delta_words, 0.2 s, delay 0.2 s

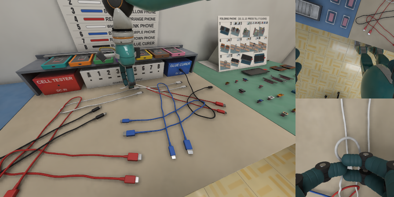R -69 201 323, 0 100 0, -37 0 93, 0, tips 0 -6 128, 12 4 129, -12 4 129. L -406 -236 -60, 0 100 0, 85 0 53, 126, tips 0 75 145, 12 -74 147, -12 -74 147. Base. Head -32 39. Camera 254, 0 63 78, 100 0 0

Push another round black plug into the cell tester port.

R right 18 up 26 near 3 ccw 12 open 1t500514489i500489493m500489493 L right 0 B500500500
